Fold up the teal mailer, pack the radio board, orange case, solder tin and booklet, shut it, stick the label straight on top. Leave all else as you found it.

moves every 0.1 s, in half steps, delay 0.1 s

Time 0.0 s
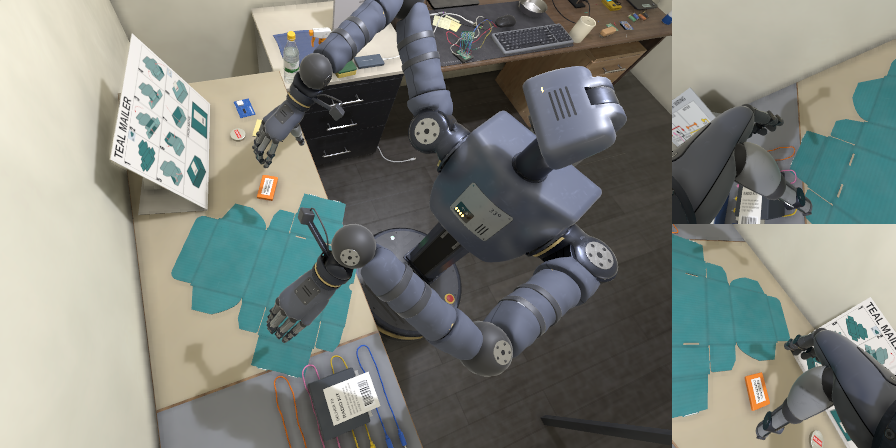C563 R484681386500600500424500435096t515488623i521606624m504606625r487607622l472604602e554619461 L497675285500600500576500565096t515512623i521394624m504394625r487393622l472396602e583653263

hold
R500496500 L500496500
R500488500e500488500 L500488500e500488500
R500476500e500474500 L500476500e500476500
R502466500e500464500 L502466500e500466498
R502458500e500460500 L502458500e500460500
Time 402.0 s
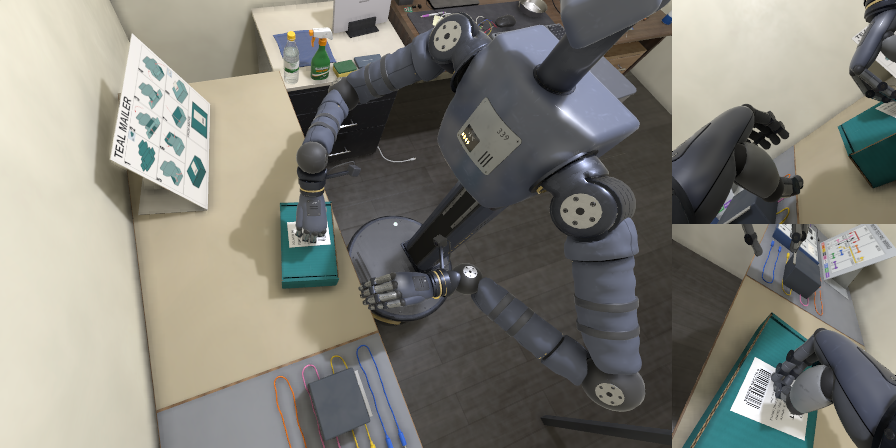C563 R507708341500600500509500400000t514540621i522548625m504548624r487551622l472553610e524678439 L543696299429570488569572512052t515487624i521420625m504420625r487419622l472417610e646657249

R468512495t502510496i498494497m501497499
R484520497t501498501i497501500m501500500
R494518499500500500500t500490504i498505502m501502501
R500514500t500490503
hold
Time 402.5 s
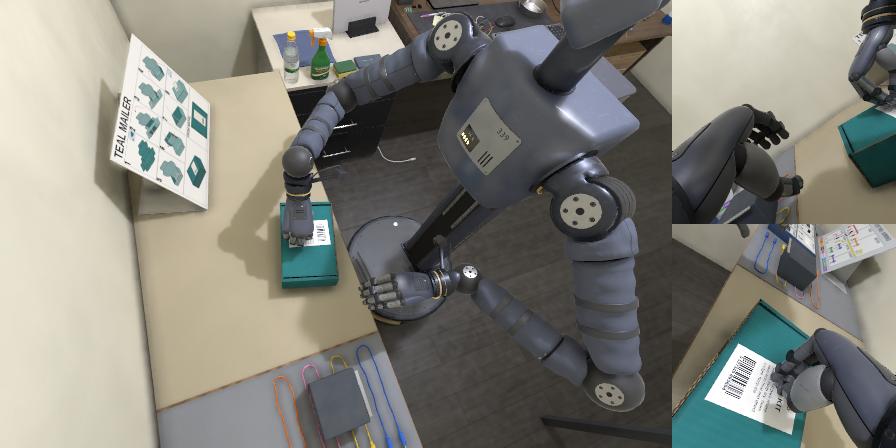C563 R501711339501600500510500400000t514542621i523549625m504549625r487551622l472553610e523677436 L543696299429570488569571512052t515487624i521420625m504420625r487419622l472417610e646657249

R502496502
R502484502t501508497i499495498m500498499
R497470506t502516494i498492496m500496498
R494458513t503521491i498489494m500494497
R492456523t503516494i499492496m500497498r500501500
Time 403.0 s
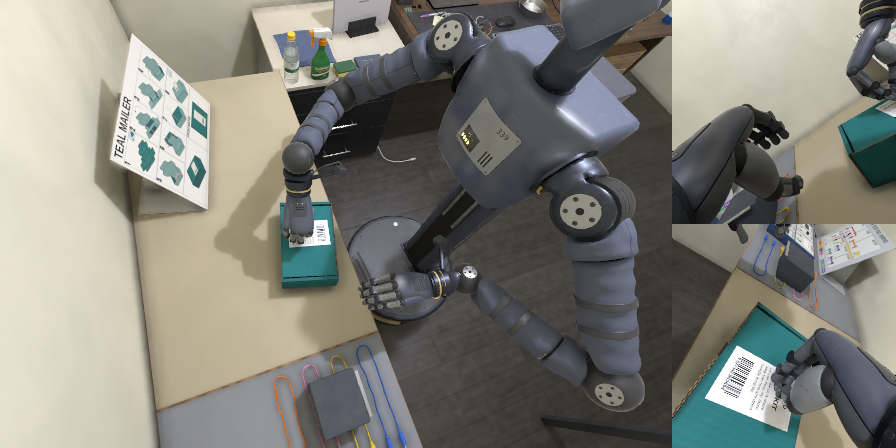C563 R500705341500600500510500400000t514541621i522547624m504547624r487551622l472553610e521675437 L543696299429570488569571512052t515487624i521420625m504420625r487419622l472417610e646657249

R490466535t502506499i499499499m500502500r500504500l500503500
R487476543t500492503i499511502m500510501r501508500l500505500
R487482544t500488503i499514502m500511501r501508500l500509500
R489484543t500486503i499514501r500509500l500510500
R489484541m500508501l500507500
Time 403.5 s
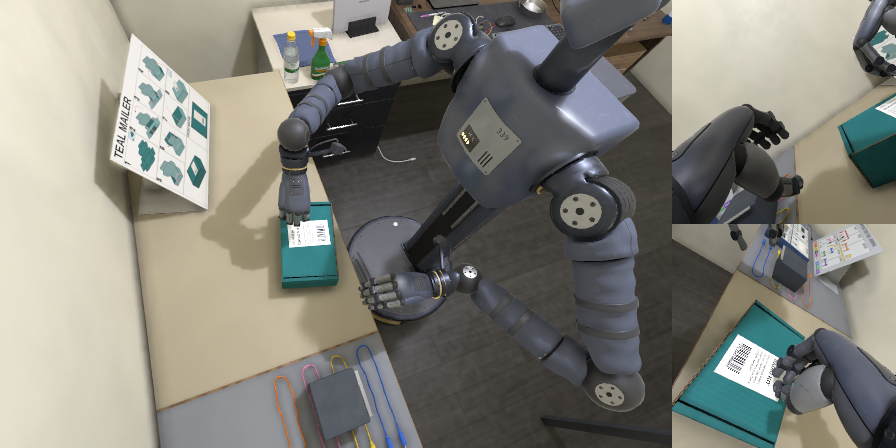C563 R497699351500600500509500400006t514536623i523557626m504557625r488559622l472560610e520672444 L543696299429570488569571512052t515487624i521420625m504420625r487419622l472417610e646657249

R489484541t500493501i499507500m501508500r500507500l500507500
R489482543
R489482543t501495500i499505500m500507500r500506500l500506500
R487484543
R487484541t501495501i499505500m500506501r500505500l500506500
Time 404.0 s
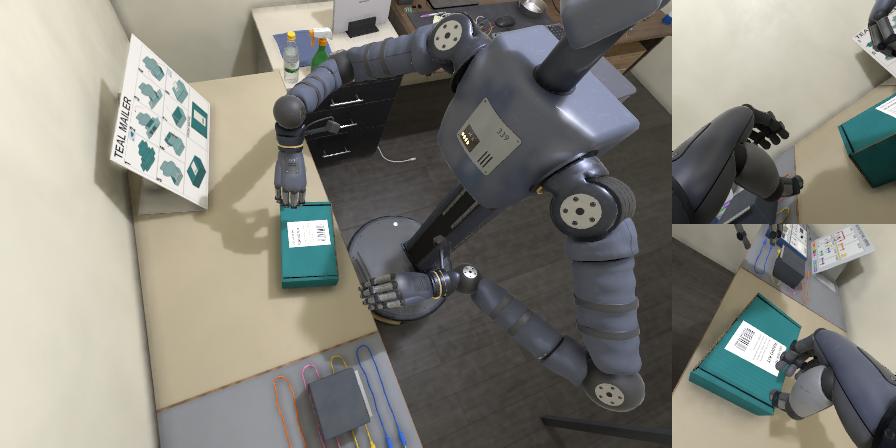C563 R494694362500600500510500400027t514526624i521568626m504568625r488568622l472570610e521668454 L543696299429570488569571512052t515487624i521420625m504420625r487419622l472417610e646657249

R487482541m500503500r500504500
R489484543t500495501i500505500m500505500r500505500l500506500
R489484543r500504500
R489482541t500495500i500506500m500506500r500505500l500505500
R489482541i500504500m500504500
